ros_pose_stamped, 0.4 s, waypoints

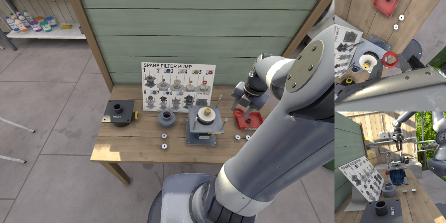R 399 -132 286, 0 0 -100, -65 -76 1, 44. Base. Camera 13 156 799, 59 2 -81, 4 -100 0
pose: {position: {x: 0.3994, y: -0.1321, z: 0.2861}, orientation: {x: 0.938, y: -0.347, z: 0.000, w: 0.003}}
gripper: {position: 0.0437}
base: {forward: 0.0000, left: 0.0000, turn_left: 0.000}

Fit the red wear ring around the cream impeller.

pose: {position: {x: 0.4379, y: -0.0455, z: 0.2996}, orientation: {x: 0.931, y: -0.364, z: -0.003, w: -0.002}}
gripper: {position: 0.0343}
